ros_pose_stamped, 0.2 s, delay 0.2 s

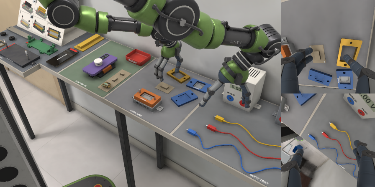R 580 -238 133, -14 1 -99, 93 -34 -14, 126, tips 0 -75 146, 12 74 147, -12 74 147. L 563 97 45, -13 -3 -99, 97 21 -14, 80, tips 0 49 146, 12 -48 147, -12 -48 147. Base. Camera 52 -789 807, 30 70 -65, 89 -44 -7
right_pose: {position: {x: 0.5801, y: -0.2378, z: 0.1329}, orientation: {x: -0.817, y: -0.572, z: 0.056, w: 0.045}}
right_gripper: {position: 0.1261}
right_thumb: {thumb_x: 0.0000, thumb_y: -0.0749, thumb_z: 0.1456}
right_index: {index_x: 0.0115, index_y: 0.0737, index_z: 0.1467}
right_middle: {middle_x: -0.0115, middle_y: 0.0737, middle_z: 0.1467}
left_pose: {position: {x: 0.5627, y: 0.0973, z: 0.0447}, orientation: {x: -0.627, y: -0.776, z: 0.055, w: 0.042}}
left_gripper: {position: 0.0799}
left_thumb: {thumb_x: 0.0000, thumb_y: 0.0493, thumb_z: 0.1458}
left_index: {index_x: 0.0115, index_y: -0.0477, index_z: 0.1467}
left_middle: {middle_x: -0.0115, middle_y: -0.0477, middle_z: 0.1465}
base: {forward: 0.0000, left: 0.0000, turn_left: 0.000}

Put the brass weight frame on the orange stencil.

right_pose: {position: {x: 0.5803, y: -0.2378, z: 0.1329}, orientation: {x: -0.817, y: -0.572, z: 0.056, w: 0.045}}
right_index: {index_x: 0.0115, index_y: 0.0736, index_z: 0.1468}
left_pose: {position: {x: 0.5814, y: 0.0963, z: 0.0416}, orientation: {x: -0.628, y: -0.777, z: 0.032, w: 0.026}}
left_gripper: {position: 0.0569}
left_thumb: {thumb_x: 0.0000, thumb_y: 0.0371, thumb_z: 0.1340}
left_index: {index_x: 0.0115, index_y: -0.0343, index_z: 0.1338}
left_middle: {middle_x: -0.0115, middle_y: -0.0343, middle_z: 0.1336}
base: {forward: 0.0000, left: -0.0001, turn_left: 0.000}
